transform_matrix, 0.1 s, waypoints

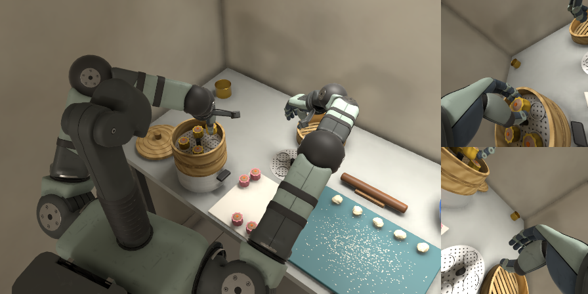R 661 -99 160, 6 12 -99, 50 86 13, 30, tips 12 18 104, 18 60 105, 3 61 105, -11 61 102. L 511 98 196, 0 0 -100, -87 -49 -1, 23, tips 12 -20 104, 20 -55 105, 5 -56 105, -9 -36 49. Base. Camera -239 -384 1022, 60 36 -72, 45 -89 -7
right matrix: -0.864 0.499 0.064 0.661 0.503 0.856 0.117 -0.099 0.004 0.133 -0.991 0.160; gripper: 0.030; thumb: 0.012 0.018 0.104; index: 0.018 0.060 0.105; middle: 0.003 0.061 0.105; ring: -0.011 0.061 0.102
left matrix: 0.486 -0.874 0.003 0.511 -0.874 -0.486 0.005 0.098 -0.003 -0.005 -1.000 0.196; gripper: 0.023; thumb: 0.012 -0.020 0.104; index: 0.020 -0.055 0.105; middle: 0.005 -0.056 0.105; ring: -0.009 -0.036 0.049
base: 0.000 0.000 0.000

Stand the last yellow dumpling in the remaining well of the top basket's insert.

right matrix: -0.864 0.498 0.066 0.661 0.503 0.856 0.121 -0.099 0.004 0.138 -0.990 0.159
left matrix: 0.481 -0.877 0.003 0.510 -0.877 -0.481 0.006 0.096 -0.004 -0.005 -1.000 0.148; gripper: 0.008; thumb: 0.013 -0.025 0.103; index: 0.020 -0.052 0.105; middle: 0.005 -0.054 0.104
base: 0.000 -0.001 0.000
